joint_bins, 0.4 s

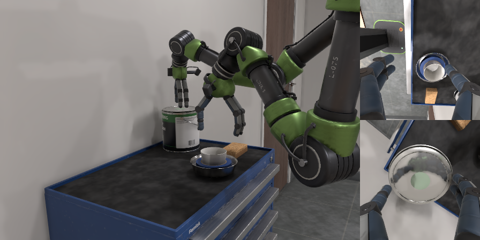R joints -5 43 75 -30 -89 -136, 734 -216 190, 0 1 -100, -69 72 0, 120, tips 0 -67 146, 12 71 146, -12 68 147. L joints -31 3 135 -18 -101 -161, 426 58 173, 0 0 -100, 100 -3 0, 100, tips 0 59 145, 12 -58 146, -12 -58 147. Torso joints 761. Camera 29 854 382, 54 -82 -20, -84 -55 -3

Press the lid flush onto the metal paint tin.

128 128 128 128 128 128 197 128 132 128 128 120 128 128 122 128 128 128 128 128 128 128 202 128 128 128 128 128 128 128 128 128 128
